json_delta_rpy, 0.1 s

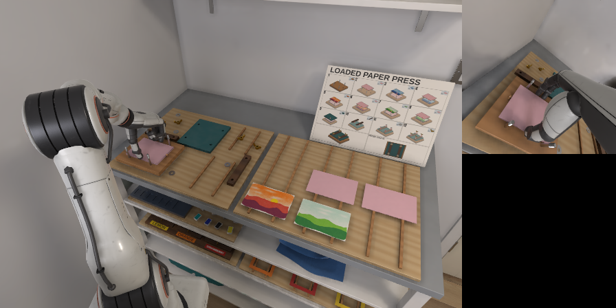R 638 195 66, 1 0 -100, 94 -35 1, 91, tips 21 10 177, 34 122 179, 9 122 178, -14 57 94, -30 55 84. Base. Camera -159 -250 742, 75 12 -66, 11 -99 -5

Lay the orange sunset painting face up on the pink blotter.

{"arm": {"position": {"x": -1.1, "y": -1.5, "z": 14.8}, "grip": 0.68}}
